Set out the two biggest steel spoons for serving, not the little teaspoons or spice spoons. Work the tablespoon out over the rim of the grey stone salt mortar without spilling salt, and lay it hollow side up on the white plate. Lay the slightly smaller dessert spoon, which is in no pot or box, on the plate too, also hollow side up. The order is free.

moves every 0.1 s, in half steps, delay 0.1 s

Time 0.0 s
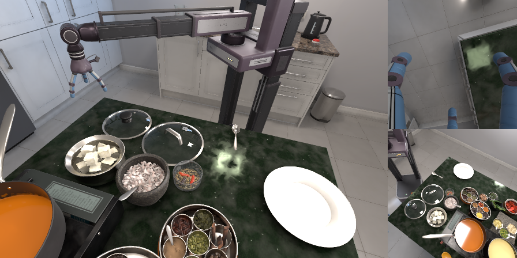C541 R379629464500600500549500413142t500418647i571541647m429541647e401567476

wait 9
R504500498
R527500491498496501500t500506500i495497500m505497500
R558500482496492500500t500512500i490494500m510494500
R592500472494486501500t500511500i490494500m510494500
R619498462492482501500t500509499i491495499m509495499
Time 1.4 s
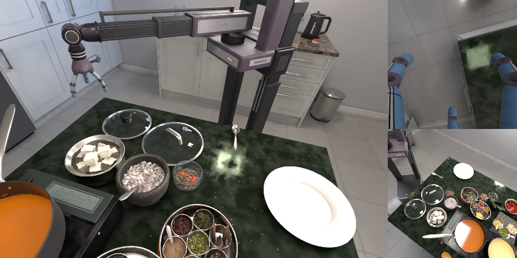C541 R381629463500600499550500413136t500424647i566538647m434538647e403567476

R632498459490480502500t500506500i491495500m509495500
R641498458489480500500t500505500i490495500m510495500
R642498457487480501500t500506500i490494500m510494500
R642498457487480501500t500507500i490494500m510494500
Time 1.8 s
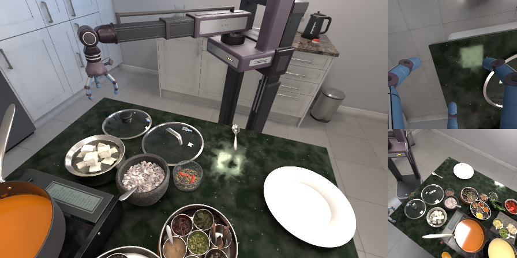C541 R400629457499600495558496419111t500434647i554531647m446531647e422567474

R642498457488478503500t500508500i490494500m510494500
R642498455490478502500t500508500i490494499m510494499
R642498455490478502500t500508500i490494496m510494496
R642496455490480502500t500508500i490494491m510494491
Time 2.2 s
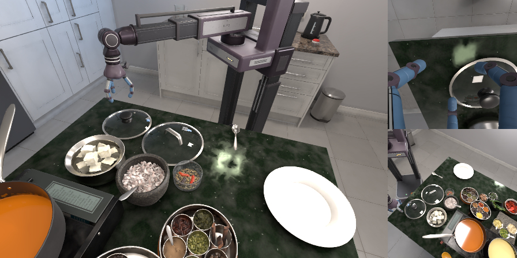C541 R422628450499599489567492426087t500443647i542524647m458524647e442567472

R642496455488480503500t500509500i489494487m511494487
R642496457488480503500t500510498i490494490m510494490
R642496457489480505500t500512492i490494494m510494494
R642496457489480505500t500512489i497498498m503498498
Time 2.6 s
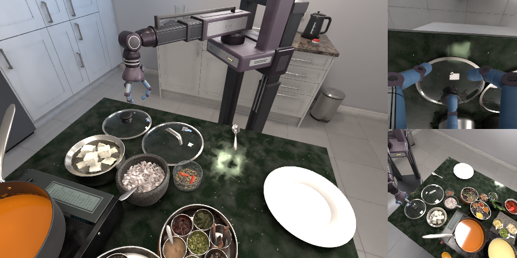C541 R444628443499599483575490434058t500454646i528516635m472516635e463567470

R642496457489480505500t500512488i496498499m504498499
R642494457489478505500t500510493
R642494457489478505500t500508497
R642494455489478505500t500502501i498499499m502499499
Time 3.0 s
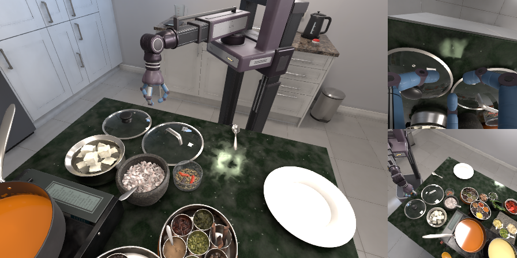C541 R465627436498597478582489443040t500470634i523513633m477513633e483567469

R642494455489480505500t500501501i490494495m510494495
R642494455489480505500t500497499i499500500m501500500
R642492457489480505500t500503498i501500501m499500501
R642492457489480505500t500503499i505503503m495503503
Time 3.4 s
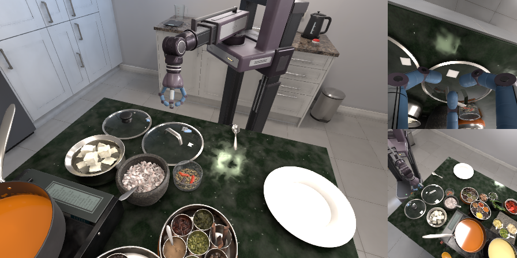C541 R487626429498596472588488454029t500472634i517510630m483510630e502567467

R642492457490480507500
R642492457488480507500
R642492457488480507500
R642492457488480507500
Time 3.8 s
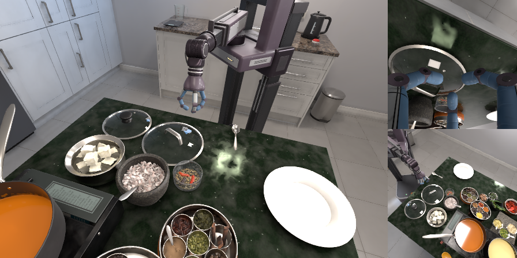C541 R509625422498594467593490464034t500475633i522513633m478513633e520567465

R642490455490480507500
R642490455490480507500
R642490455490480507500
R637490459490480507500
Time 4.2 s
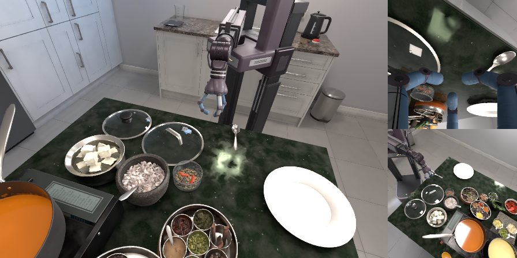C541 R531624415497592461596492474034t500475633i522513633m478513633e538567463

R618492465490484507500
R592494472492488506500
R559496481
hold
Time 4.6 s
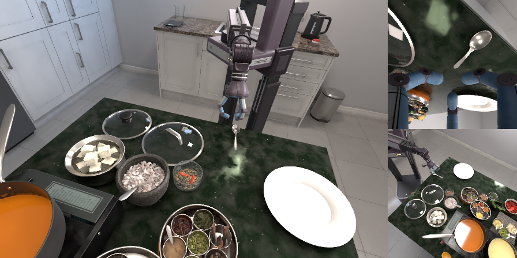C541 R550622409497590456598495483034t500475633i522513633m478513633e553567461

hold
hold
hold
R500500500500498500500
R500510500e498510501
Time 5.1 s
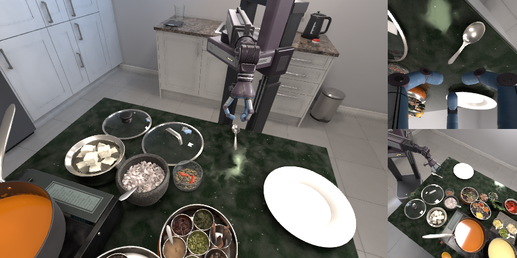C541 R554622408497589455599495485034t500475633i522513633m478513633e557567460

R500524500e500526500
R500542500e500542500
R500552500e500552500
R500548500e500548500
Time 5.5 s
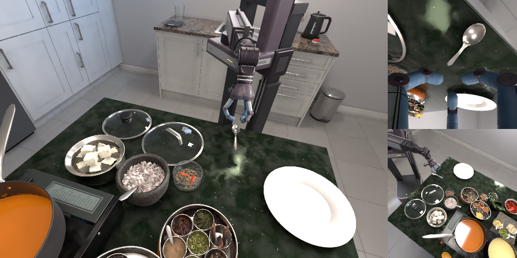C541 R554625408498589455599495485034t500475633i522513633m478513633e556570460

Re500532500
hold
hold
hold
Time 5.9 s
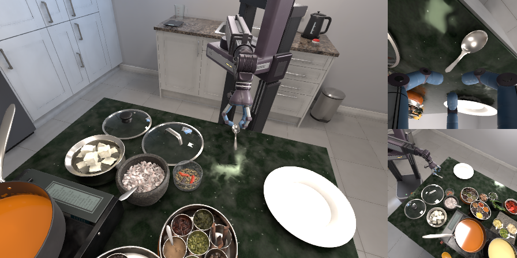C541 R554631408498589455599495485034t500475633i522513633m478513633e556576460

R499508498508500499500
R500516496517500499500
R502522490528500499500
R503526488534500499500
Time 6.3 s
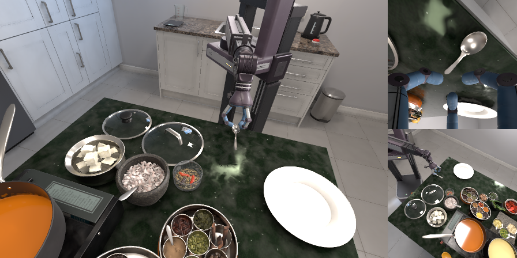C541 R554632407498591459599496485034t500475633i522513633m478513633e556576458

R505524485540500498500
R505522485542500497500
R505518485542500497500
R505514485542500497500
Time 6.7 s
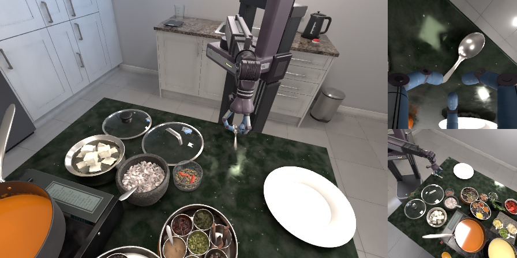C541 R554636406499598479599498484034t500475633i522513633m478513633e556576446

R503508488536500498500
R502504490530500498500
hold
hold
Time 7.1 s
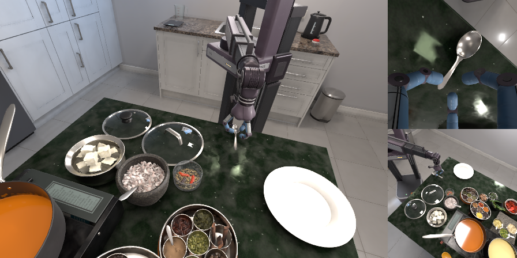C541 R555637404500600497599500484034t500475633i522513633m478513633e556576432

hold
hold
hold
R499504498
R499518498e501518497
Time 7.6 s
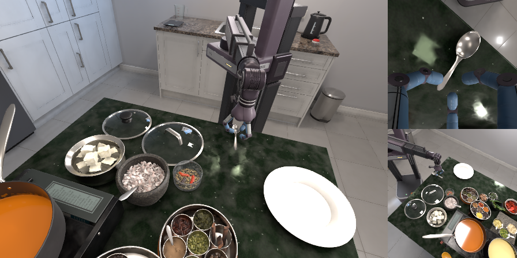C541 R555637404500600500599500484034t500475633i522513633m478513633e556576430

R499536498e501536497
R500550500e501550497
R500556500e501556497
R500548500e500548500
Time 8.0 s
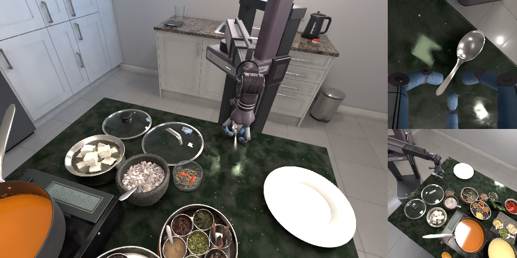C541 R555643404500600500599500484034t500475633i522513633m478513633e556580429

hold
hold
hold
hold
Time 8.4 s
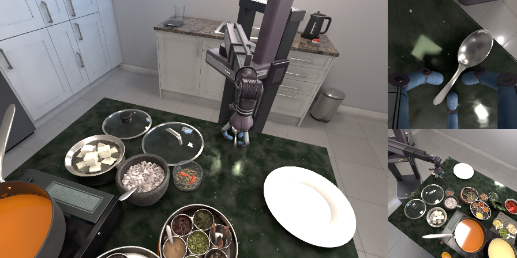C541 R555647404500600500599500484034t500475633i522513633m478513633e556586429

Rt500504500i497498500m503498500
Rt500510500i492495500m508495500
Rt500504500i496498500m504498500
Rt500503498i495497497m505497497
Rt500506496i492495494m508495494
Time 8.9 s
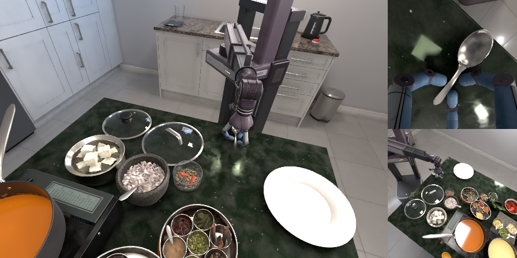C541 R555647404500600500599500484022t500482633i517510633m483510633e556586429

Rt500508495i490494493m510494493
Rt500506497i492496496
Rt500495503i501500505m499500504
Rt500498502i504502505m497501504
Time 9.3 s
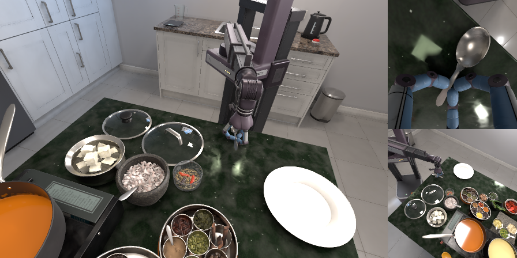C541 R555647404500600500599500484008t500486630i508506627m491506627e556586429

Rt500500501i502500502m499500502
Rt500504499i499499499m502499499
Ri497498498m503498498
Ri498498499m502498499
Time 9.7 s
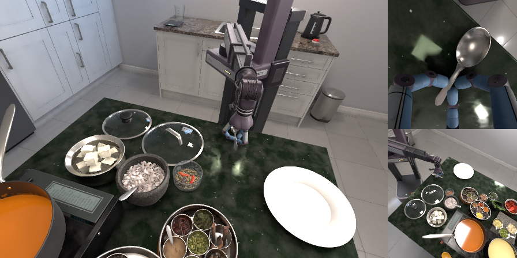C541 R555647404500600500599500484011t500484631i510507630m490507630e556586429

Rt500503500
hold
Rt500503499
hold
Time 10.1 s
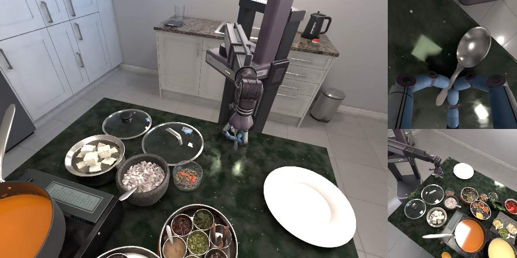C541 R555647404500600500599500484008t500486632i509506630m491507630e556586429

R500498500
R500490500e500490500
R500472500e500472500
R500452500m501498500e502456499
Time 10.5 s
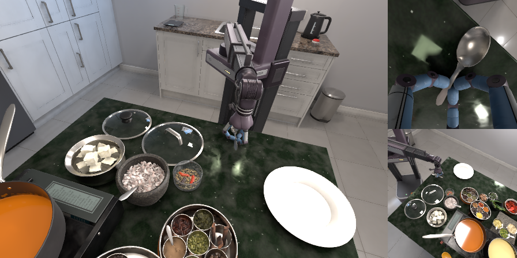C541 R555647404500600500599500484008t500486631i509506630m491506630e556586429

R501434502t500503499i498498500m502498500e502442499
R500424500t500504498i497498499m502498499e502438499
R500422500t500504498i496498498m503498498e501436497
R500428500t500498502i504502503m496502503e501436497
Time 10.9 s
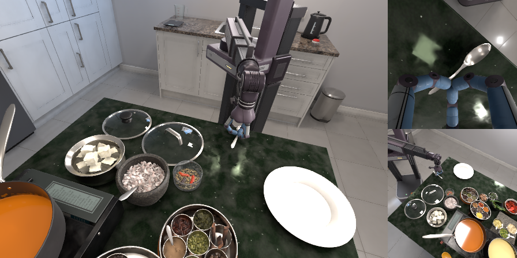C541 R555638404500600500599500484003t500489630i507504630m493504630e556578430

R500442500e499444498
hold
Ri502501501
hold
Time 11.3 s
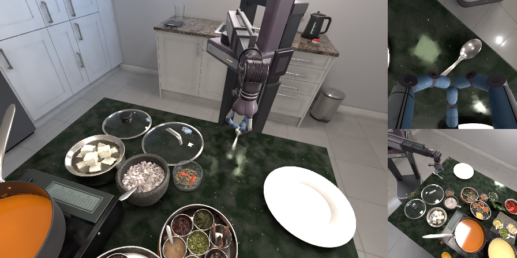C541 R555630404500600500599500484009t500487632i511506632m489506632e556569429

hold
hold
R500500500500506500500t500498500i501501500m499501500
R501500497500516500500t500493500i506504500m494504500
R500500496500526500500t500489500i510506500m490506500
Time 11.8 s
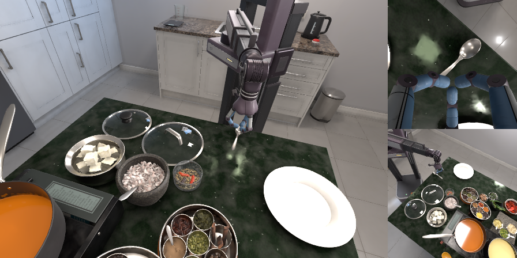C541 R555630404500600500599500484010t500486633i511506632m489506632e556568429

R502500495500532500500t500490500
R502500495500530500500
R502500495500526500500t500498500
hold
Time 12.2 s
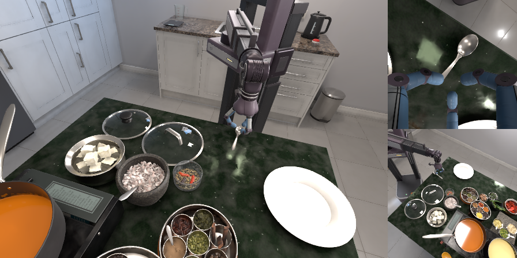C541 R555630404500600500595500470032t500475633i521512632m480512632e556568429

hold
hold
hold
hold
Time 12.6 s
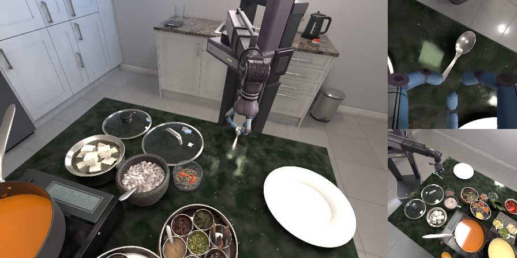C541 R556630403500600500593500463034t500475633i521512633m479512633e556568428

R500504500
R500516500e501518497
R500536500e501534497
R500556500e501550497
R500570500e501560497
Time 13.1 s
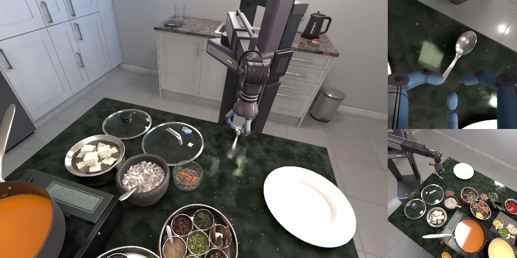C541 R556633403500600500593500463034t500475633i521512633m479512633e556570428

R500576500e499564498
R500576500e499564498
R500568500e499564498
R500552500e499552498
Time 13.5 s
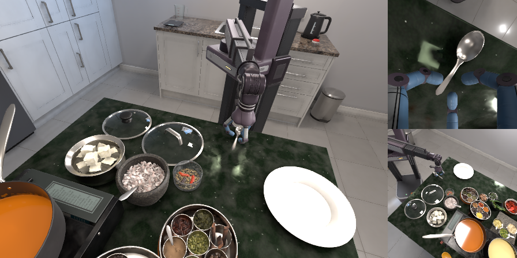C541 R556643403500600500593500463034t500475633i521512633m479512633e556580428

hold
hold
hold
hold
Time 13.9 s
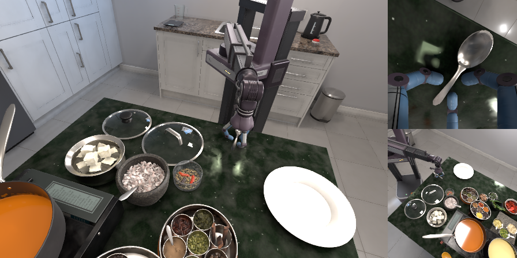C541 R556648403500600500593500463033t500475632i521513632m479512632e556586428

Rt500503501i498499501m502499501
Rt500509501i494496501m507496501
Rt500511501i491494501m510494501
Rt500501499i498499499m502499499
Rt500503498i494497497m505497497
Rt500505496i492495494m508496494
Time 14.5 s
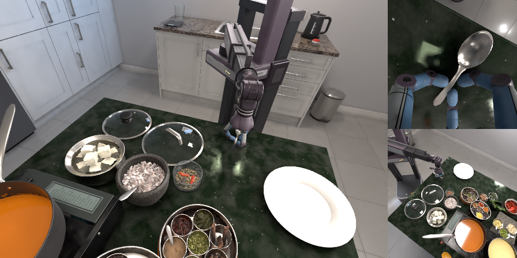C541 R556648403500600500593500463017t500484632i515509632m486508632e557586428

Rt500507497i491494495m509495495
Rt500506497
Rt500506498i496496498m504497498
Rt500503499i500498501m500498500
